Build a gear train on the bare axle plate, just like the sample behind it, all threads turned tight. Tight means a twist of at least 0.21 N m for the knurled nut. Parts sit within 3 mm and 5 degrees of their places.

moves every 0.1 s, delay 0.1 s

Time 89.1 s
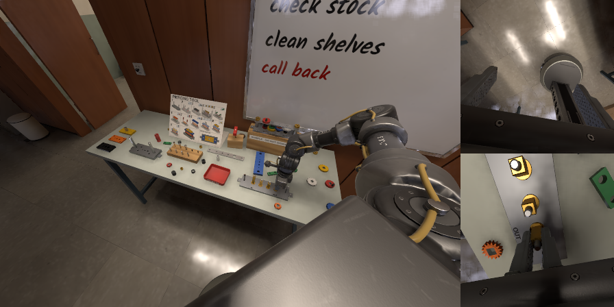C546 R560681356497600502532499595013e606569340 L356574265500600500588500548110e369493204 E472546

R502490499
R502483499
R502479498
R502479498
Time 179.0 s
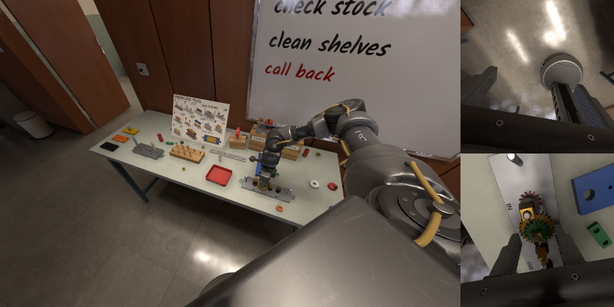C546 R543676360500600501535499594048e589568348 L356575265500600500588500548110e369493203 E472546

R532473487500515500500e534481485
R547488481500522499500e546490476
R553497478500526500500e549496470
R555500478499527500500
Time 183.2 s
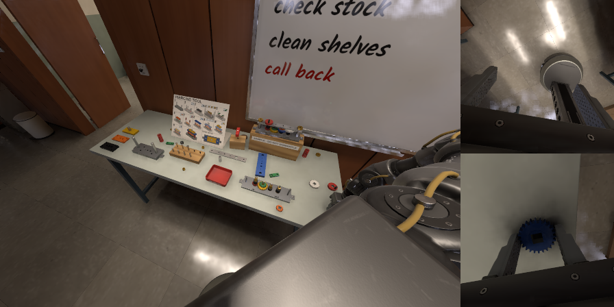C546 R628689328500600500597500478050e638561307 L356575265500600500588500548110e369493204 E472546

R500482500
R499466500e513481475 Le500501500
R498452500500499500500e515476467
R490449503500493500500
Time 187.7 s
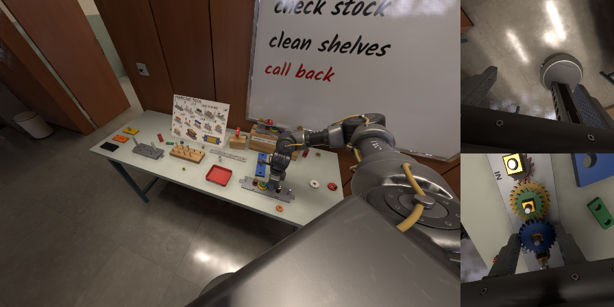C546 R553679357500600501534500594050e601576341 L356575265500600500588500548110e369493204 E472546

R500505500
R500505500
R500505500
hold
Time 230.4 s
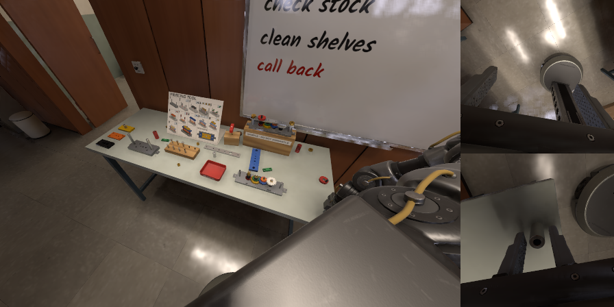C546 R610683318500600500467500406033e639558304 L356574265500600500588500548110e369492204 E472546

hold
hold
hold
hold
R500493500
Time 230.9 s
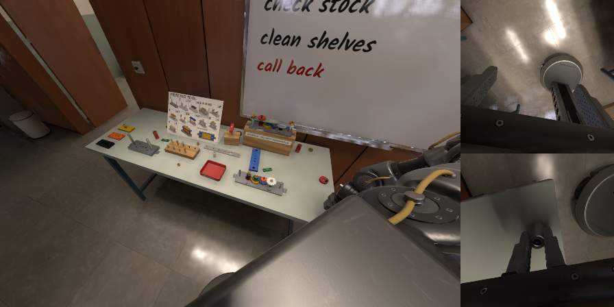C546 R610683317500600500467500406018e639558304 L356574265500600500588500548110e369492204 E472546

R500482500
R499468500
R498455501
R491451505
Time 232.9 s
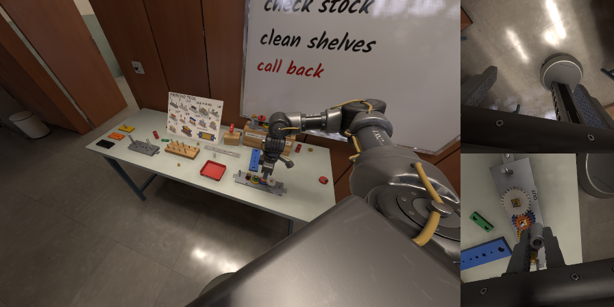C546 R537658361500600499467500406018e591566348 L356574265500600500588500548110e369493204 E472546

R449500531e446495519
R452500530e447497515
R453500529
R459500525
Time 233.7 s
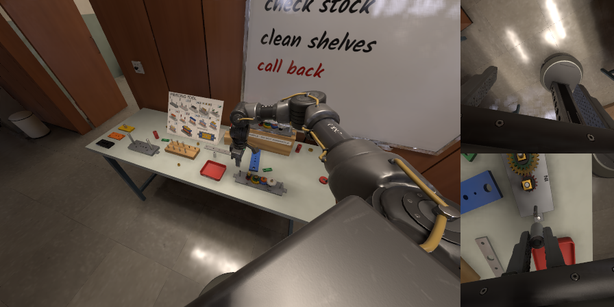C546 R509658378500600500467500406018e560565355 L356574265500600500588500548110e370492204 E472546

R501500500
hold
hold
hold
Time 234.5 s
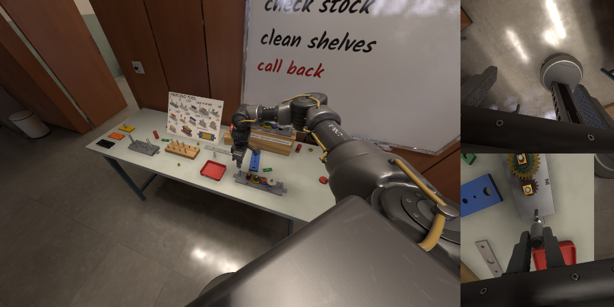C546 R511661377500600500467500406018e561567355 L356574265500600500588500548110e370493204 E472546

R501512500
R499508500
R499506500
R500505500
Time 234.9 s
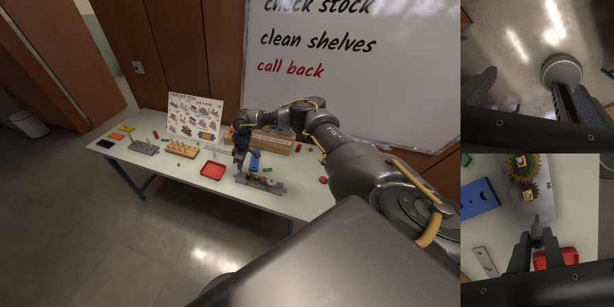C546 R512666377500600500467500406018e561570354 L356574265500600500588500548110e369493204 E472546

hold
hold
hold
hold
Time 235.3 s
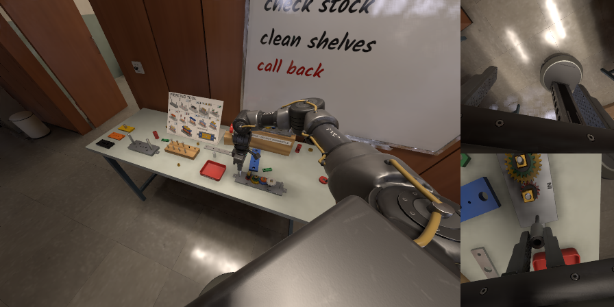C546 R512667377500600500467500406018e561571354 L356574265500600500588500548110e369493204 E472546

hold
R500507499
R500515500
R500521500
R500521500
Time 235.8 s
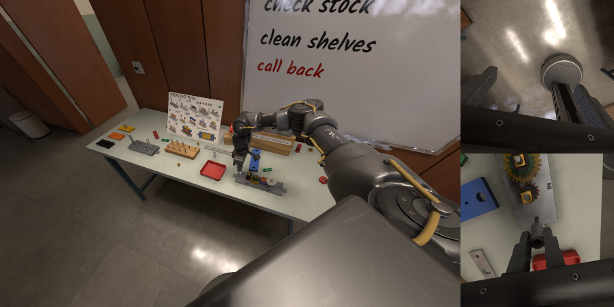C546 R512671377500600500467500406018e560574354 L356574265500600500588500548110e369493204 E472546

R500520500
R500519500
R500514500
R500510499
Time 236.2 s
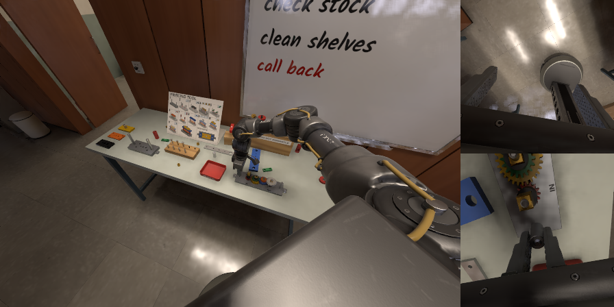C546 R512678377500600500467500406018e558577353 L356574265500600500588500548110e369493204 E472546

hold
R500502500
hold
hold
hold
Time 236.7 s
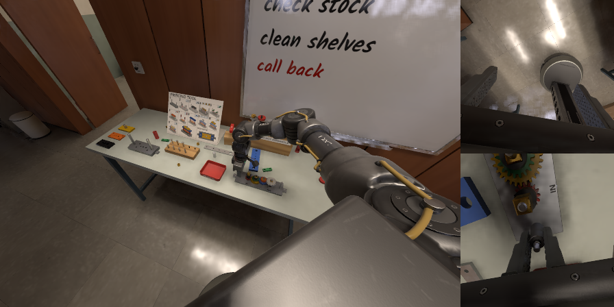C546 R512680377500600500467500406018e557579352 L356574265500600500588500548110e369493204 E472546

R500502500500500500511
hold
hold
hold
R501493500e501492502
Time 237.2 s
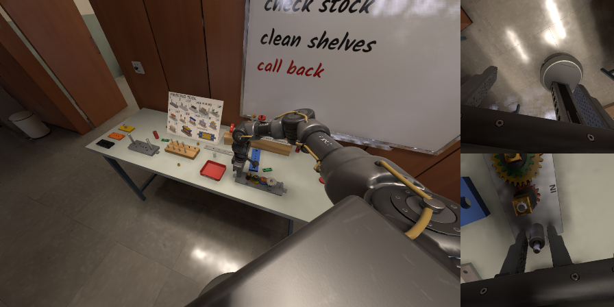C546 R512681377500600500467500406029e557579352 L356574265500600500588500548110e369493204 E472546

R501482500
R501467500
R503456500
R516456504500500500504
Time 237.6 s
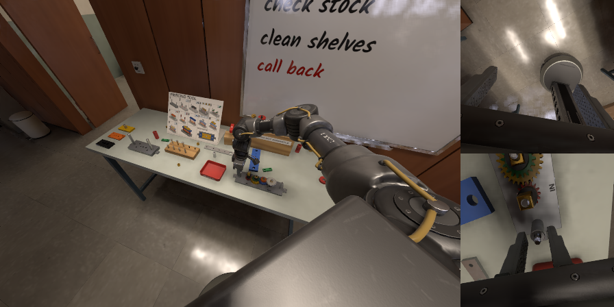C546 R512674377500600500467500406029e559575353 L356574265500600500588500548110e369493204 E472546

R535469509
R550485513
R556495515
R549499513e534493492
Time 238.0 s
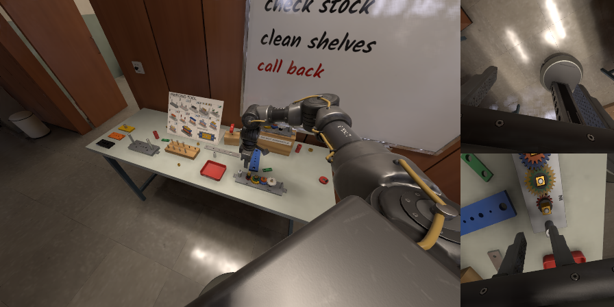C546 R524661380500600500467500406033e572567353 L356574265500600500588500548110e370493204 E472546

R536500509e522494495
R521500505
R509500502
hold
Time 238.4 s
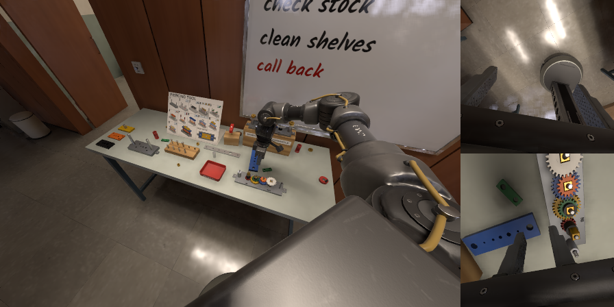C546 R538661384500600500467500406033e581565351 L356574265500600500588500548110e369493204 E472546

hold
hold
hold
hold
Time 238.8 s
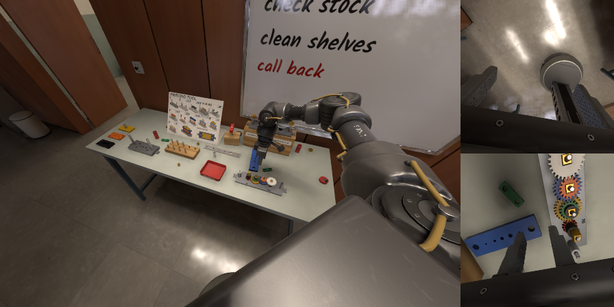C546 R539661384500600500467500406033e582565351 L356574265500600500588500548110e369493204 E472546

B503500504
B514500514
B530501527
R495501503 L495503502 B543501534
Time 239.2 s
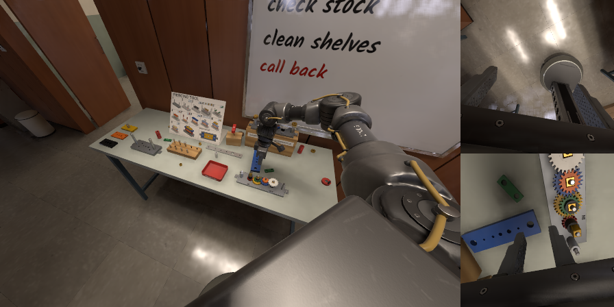C546 R539661385500600500467500406033e581565352 L356573265500600500588500548110e368493205 E472546

B552501537
R496503505 B555501542
B554500543
B546500537
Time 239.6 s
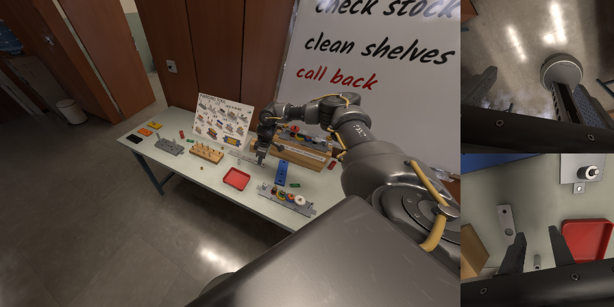C546 R539661384500600500467500406033e583564350 L356574264500600500588500548110e370493202 E472546

B534499528
R502497496 B517498515
L503498497
hold
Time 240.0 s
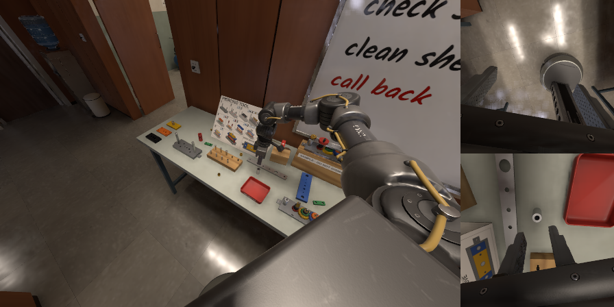C546 R540661384501600500467500406033e583564350 L357575264501600500588500548110e371493202 E472546

R504499498
hold
hold
hold
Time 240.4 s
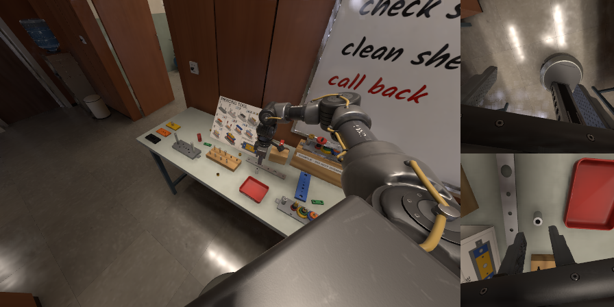C546 R539661385500600500467500406033e581565352 L356574265500600500588500548110e368493204 E472546

L499500500
R502499499
hold
hold
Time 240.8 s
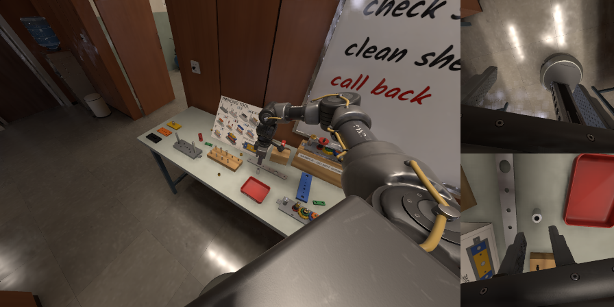C546 R539661384500600500467500406033e582565351 L356574265500600500588500548110e369493204 E472546

R499502500 B500500500
R498510500
R498519500
R499524500
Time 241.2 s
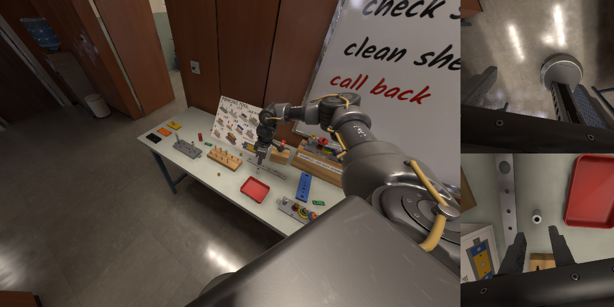C546 R539662384500600500467500406033e582565351 L356574265500600500588500548110e369493204 E472546

R500521501
R501513500
R500505500
hold
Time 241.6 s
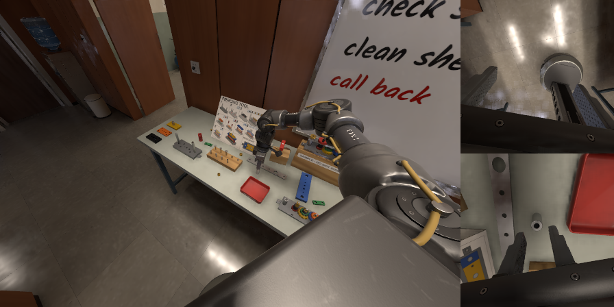C546 R539670384500600500467500406033e579570351 L356574265500600500588500548110e369493204 E472546

hold
hold
R501510500
R501521501
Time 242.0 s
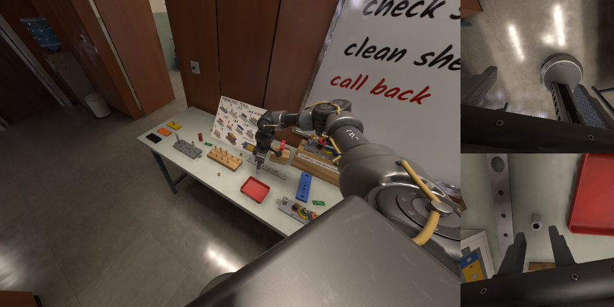C546 R539671384500600500467500406033e579570351 L356574265500600500588500548110e369493204 E472546

R501526501
R499523501
R499518500
R500513499
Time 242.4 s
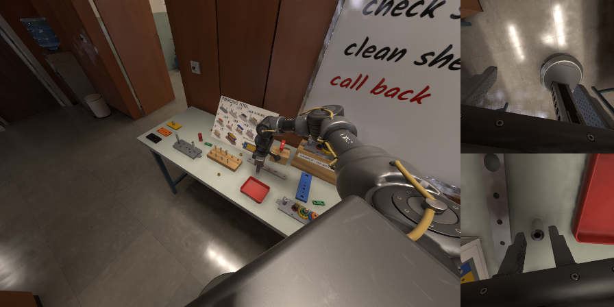C546 R539679385500600500467500406033e576576350 L356574265500600500588500548110e369493204 E472546

R500507499
hold
hold
hold
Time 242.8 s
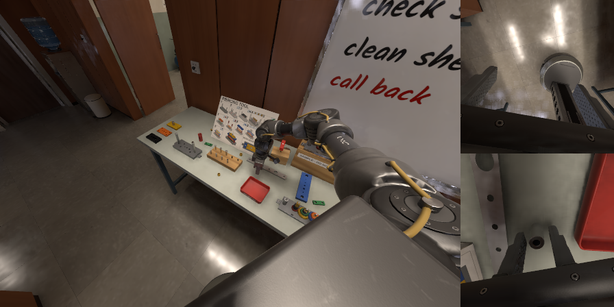C546 R539683385500600500467500406033e575578350 L356574265500600500588500548110e369493204 E472546

R500500501500500500476
hold
hold
hold
hold
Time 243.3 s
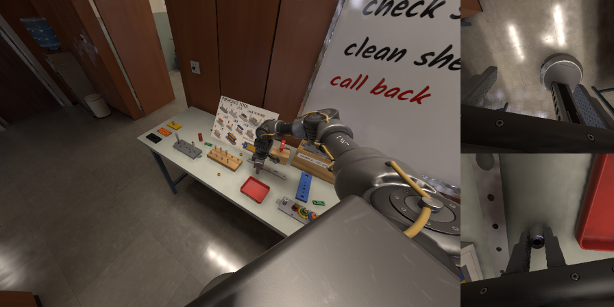C546 R539683385500600500467500406019e575578350 L356574265500600500588500548110e369493204 E472546

hold
R501493499
R501482499
R500467500
R499454500e514471501
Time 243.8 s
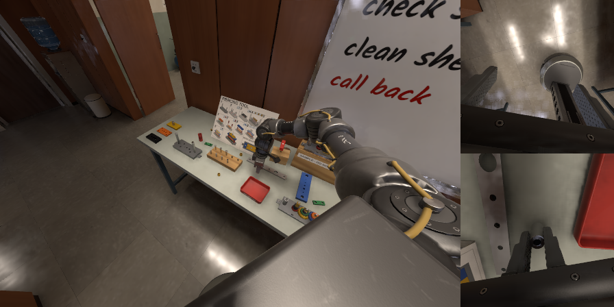C546 R539678385500600500467500406019e578574350 L356574265500600500588500548110e369493204 E472546

R504447495e518466501
R511448487
R521460476
R531477465499501500500
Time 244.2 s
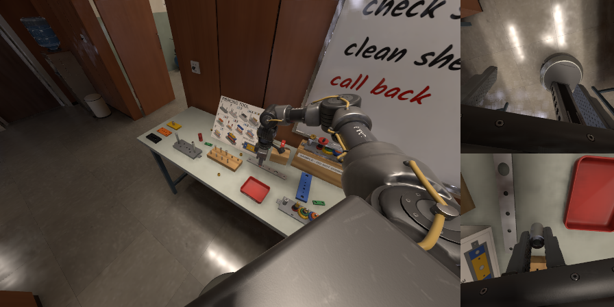C546 R541661383500600501467501406019e585564350 L356574265500600500588500548110e370493204 E472546

R538491458
R540498456
R539500456
R537500457500501500500
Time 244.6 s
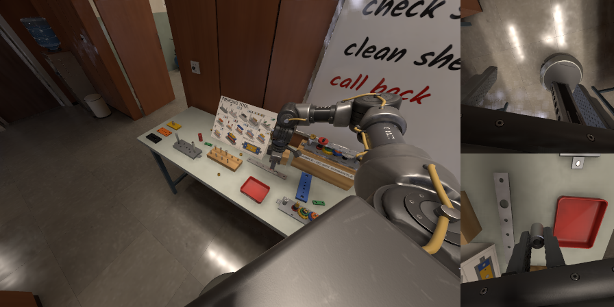C546 R554654368500600500466500406019e603561342 L356574265500600500588500548110e369493204 E472546

R531500463
R524500472
R514500484499500500500
R506500493
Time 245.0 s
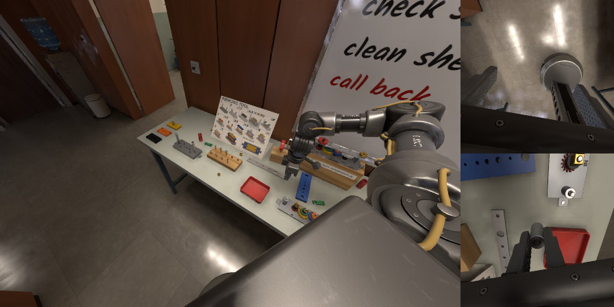C546 R568655353500600501465501406019e619561330 L356574265500600500588500548110e369493204 E472546

hold
hold
hold
B499500499
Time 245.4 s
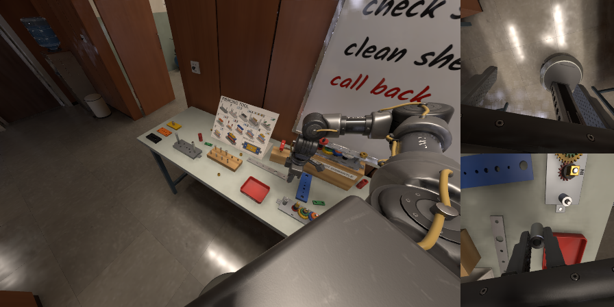C546 R569655352500600500465500406019e620561330 L356574265500600500588500548110e369493204 E472546

B491500489
B477501472
R503499498 L502499498 B462502452
L506496496 B451503440
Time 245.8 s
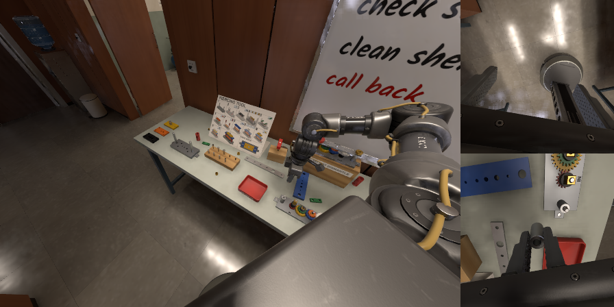C546 R570655351501600499465500406019e621560328 L357575264501600500588500548110e371492202 E472546

B448503438
R503499497 B451503443
B462502455
B478501475
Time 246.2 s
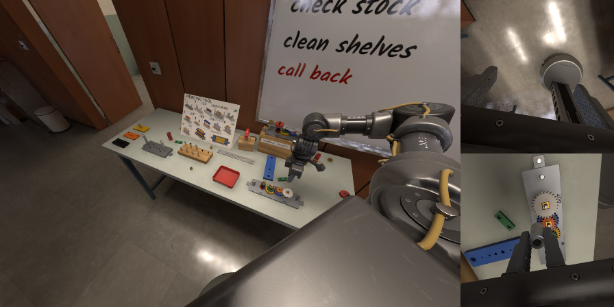C546 R569655352499600500465500406019e618561330 L356573265499600500588500548110e367493205 E472546

L492505504
R493501505 L493504504
hold
hold
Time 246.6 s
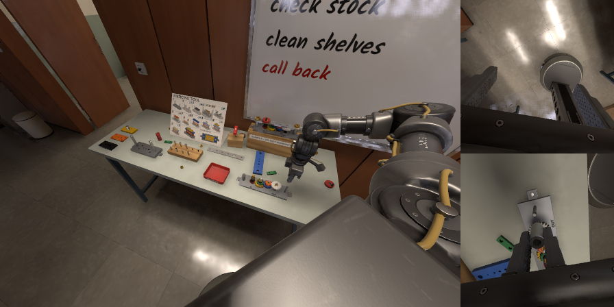C546 R569654352500600500465500406019e620561330 L356574265500600500588500548110e370493204 E472546

hold
hold
hold
hold
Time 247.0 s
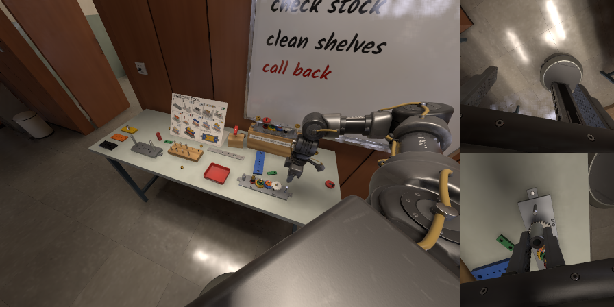C546 R569654352500600500465500406019e619561330 L356574265500600500588500548110e369493204 E472546

hold
hold
hold
R500504500
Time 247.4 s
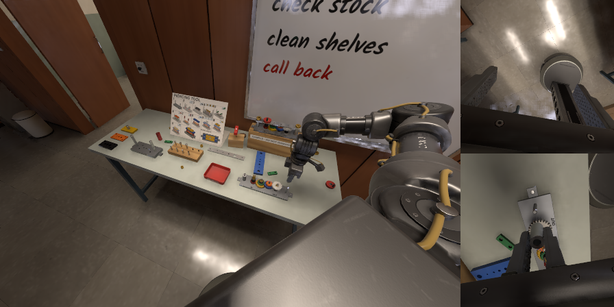C546 R569655352500600500465500406019e620561329 L356574265500600500588500548110e370493203 E472546

R499508501500499500500
R498510502
R499509501
R500506500
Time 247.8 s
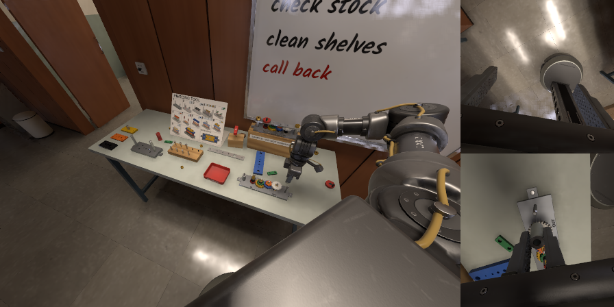C546 R569657352500600500466500406019e618562331 L356574265500600500588500548110e369493204 E472546

hold
hold
hold
hold
